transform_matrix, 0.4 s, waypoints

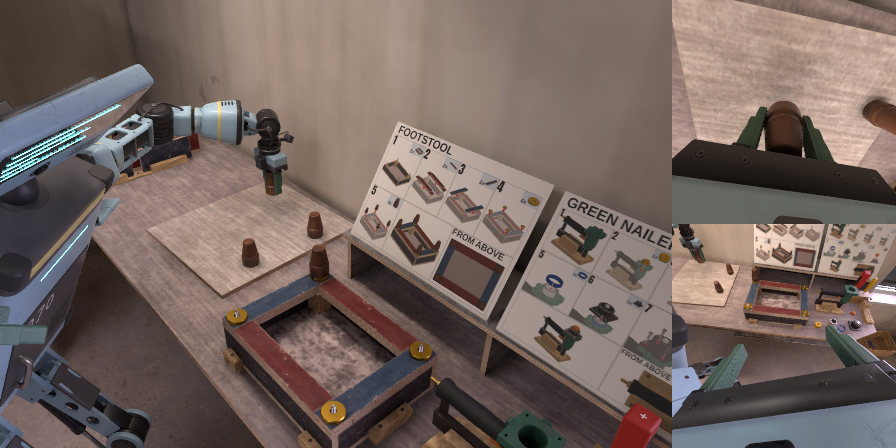R 293 -303 464, 59 59 -56, 80 -53 28, 110. L 402 697 104, 1 0 -100, 69 -72 1, 47. Base. Camera 725 -757 923, -7 84 -54, 100 8 -1
right matrix: 0.130 0.800 0.585 0.293 0.613 -0.529 0.587 -0.303 0.779 0.282 -0.559 0.464; gripper: 0.110
left matrix: 0.723 0.691 0.009 0.402 0.691 -0.723 -0.001 0.697 0.006 0.007 -1.000 0.104; gripper: 0.047
base: 0.000 0.000 0.000

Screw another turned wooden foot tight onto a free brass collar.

right matrix: 0.131 0.800 0.585 0.293 0.613 -0.529 0.587 -0.303 0.779 0.282 -0.559 0.464
left matrix: 0.688 0.726 0.004 0.404 0.726 -0.688 0.002 0.638 0.004 0.001 -1.000 0.161; gripper: 0.037
